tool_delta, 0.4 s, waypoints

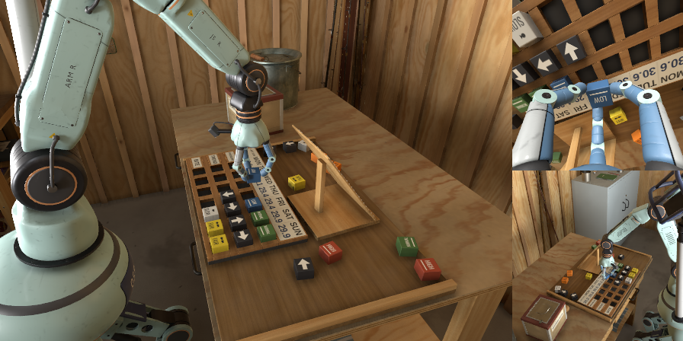R -31 488 778, 0 100 1, 61 -1 79, 39, tips 0 -27 147, 24 14 147, -24 14 147. Base. Camera 586, -2 53 85, 100 4 0

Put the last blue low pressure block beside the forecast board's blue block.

R498473515500500484485t500505499i495496498m505496498 B500500500
